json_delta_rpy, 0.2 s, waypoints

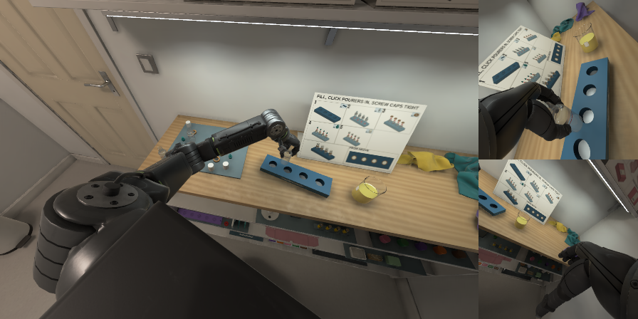R 309 -478 1173, 0 0 -100, 100 0 0, 81, tips 13 -10 103, 18 89 104, 3 90 105, -11 90 102, -24 88 86. L 582 98 968, 0 1 -100, -78 63 1, 29, tips 13 -18 105, 20 -60 105, 5 -59 105, -8 -35 47, -18 -36 43. Base. Head 32 52. Camera 116 39 1473, 52 33 -78, 53 -85 0

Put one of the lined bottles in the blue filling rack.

{"right": {"position": {"x": -0.1, "y": 0.1, "z": 0.0}}, "left": {"position": {"x": 3.6, "y": -76.4, "z": 0.3}, "rotation": {"roll": -0.4, "pitch": -0.2, "yaw": -6.0}, "grip": 0.18, "thumb": {"thumb_x": 1.1, "thumb_y": -14.1, "thumb_z": -3.0}, "index": {"index_x": -1.0, "index_y": 8.5, "index_z": -1.8}, "middle": {"middle_x": -0.1, "middle_y": 6.3, "middle_z": -1.8}, "ring": {"ring_x": -1.0, "ring_y": -1.0, "ring_z": 0.0}, "little": {"little_x": 0.2, "little_y": 0.0, "little_z": -0.1}}, "base": {"forward": -0.1, "left": 0.0, "turn_left": 0.0}}
